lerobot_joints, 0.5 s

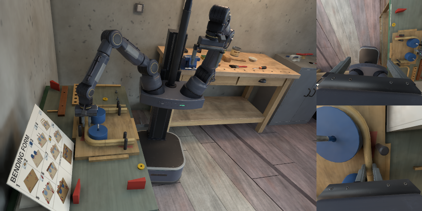R joints 45 38 2 85 -23 45 -38, 401 -540 800, -1 0 -100, 17 -99 0, 19. L joints -41 35 -3 42 -15 115 33, 446 21 1259, 0 0 -100, 0 -100 0, 110. Torso joints 497. Base. Camera 1370 -349 1601, -83 17 -54, 9 98 16
{"right_j1.pos": 45.2, "right_j2.pos": 38.4, "right_j3.pos": 2.5, "right_j4.pos": 84.8, "right_j5.pos": -23.1, "right_j6.pos": 45.5, "right_j7.pos": -38.4, "right_grip.pos": 18, "left_j1.pos": -40.9, "left_j2.pos": 34.9, "left_j3.pos": -3.0, "left_j4.pos": 42.1, "left_j5.pos": -15.4, "left_j6.pos": 114.9, "left_j7.pos": 33.2, "left_grip.pos": 100, "t1.pos": 496.7, "forward.pos": 0.0, "left.pos": 0.0, "turn_left.pos": 0.0}

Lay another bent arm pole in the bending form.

{"right_j1.pos": 44.7, "right_j2.pos": 38.6, "right_j3.pos": 2.1, "right_j4.pos": 84.6, "right_j5.pos": -23.4, "right_j6.pos": 45.8, "right_j7.pos": -37.9, "right_grip.pos": 29, "left_j1.pos": -40.9, "left_j2.pos": 35.0, "left_j3.pos": -3.0, "left_j4.pos": 42.0, "left_j5.pos": -15.4, "left_j6.pos": 114.9, "left_j7.pos": 33.2, "left_grip.pos": 100, "t1.pos": 496.6, "forward.pos": 0.2, "left.pos": 0.0, "turn_left.pos": 0.0}
